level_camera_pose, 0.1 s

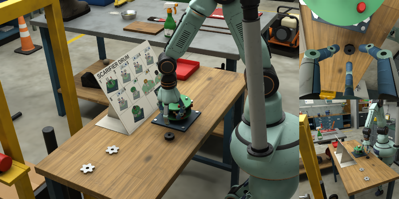R 25 884 1352, 0 100 0, 68 0 -74, 52, tips 0 -34 147, 29 17 147, -29 17 147. Base. Camera 975, -3 50 86, 100 7 0
R506721588500600500568500426052t500500500i500500500m500500500 B500500500

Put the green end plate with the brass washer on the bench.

R509714598501600500558500419051
